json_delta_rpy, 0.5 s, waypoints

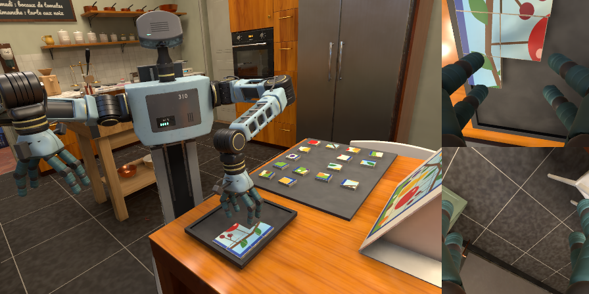R 452 -363 260, -1 0 -100, 43 91 0, 112, tips 19 -66 131, 19 66 131, -19 66 131, -19 -66 131. L 512 78 70, 13 5 -99, -88 -45 -14, 59, tips 19 38 131, 19 -37 131, -19 -37 131, -19 38 131. Base. Camera 1089 -172 526, -88 31 -36, 36 93 -9

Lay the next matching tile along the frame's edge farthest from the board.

{"right": {"position": {"x": -0.2, "y": 1.3, "z": 0.7}, "rotation": {"roll": -0.1, "pitch": 0.0, "yaw": 0.0}, "index": {"index_x": 0.0, "index_y": -0.1, "index_z": 0.0}, "middle": {"middle_x": 0.0, "middle_y": -0.1, "middle_z": 0.0}, "ring": {"ring_x": 0.0, "ring_y": 0.1, "ring_z": 0.0}}, "left": {"position": {"x": -69.1, "y": 193.2, "z": 1.7}, "rotation": {"roll": -3.5, "pitch": 1.7, "yaw": 26.9}, "thumb": {"thumb_x": 0.0, "thumb_y": -0.1, "thumb_z": 0.0}, "index": {"index_x": 0.0, "index_y": -0.1, "index_z": 0.0}, "middle": {"middle_x": 0.0, "middle_y": -0.1, "middle_z": 0.0}, "ring": {"ring_x": 0.0, "ring_y": -0.1, "ring_z": 0.0}}}
